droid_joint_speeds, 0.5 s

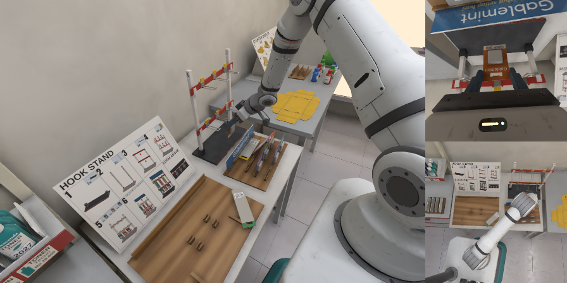R joints 35 55 102 -70 -30 32, 640 -284 885, 67 10 -74, -15 99 0, 59. Torso joints 607. Base. Camera 155 319 1415, 56 -53 -64, -73 -68 -8

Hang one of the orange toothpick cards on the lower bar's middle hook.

[-0.02, 0.03, -0.07, -0.02, 0.01, 0.08, 0.48, 0.000, 0.000, 0.000, 0.000]
